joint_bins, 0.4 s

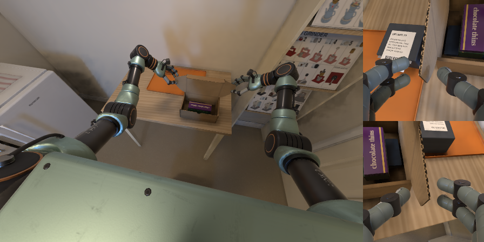R joints 48 10 57 49 -88 4, 711 -174 190, 30 65 -70, 95 -17 24, 32, tips 0 -25 145, 12 24 147, -12 24 146. L joints 49 10 56 49 -88 3, 712 180 191, 30 -65 -70, -95 -17 -25, 32, tips 0 25 145, 12 -25 146, -12 -24 146. Torso joints 718. Base. Head 12 58. Camera 124 14 685, 51 11 -85, 21 -98 0

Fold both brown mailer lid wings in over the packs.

127 126 126 126 131 127 65 128 128 128 128 128 128 128 128 128 127 125 126 126 131 127 65 128 128 128 128 128 128 128 128 128 128 128 128 128 128 128
